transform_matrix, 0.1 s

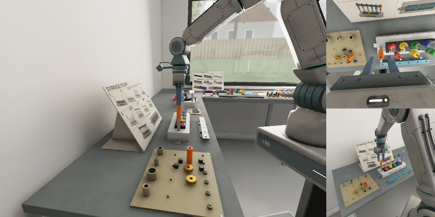R 492 -228 187, 0 1 -100, -34 -94 0, 38. Camera 679 421 338, -17 -95 -26, -98 18 -1
matrix: 0.941 -0.338 -0.004 0.492 -0.338 -0.941 0.006 -0.228 -0.006 -0.005 -1.000 0.187; gripper: 0.038

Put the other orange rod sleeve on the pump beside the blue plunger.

matrix: 0.941 -0.339 -0.005 0.494 -0.339 -0.941 0.006 -0.214 -0.007 -0.004 -1.000 0.217
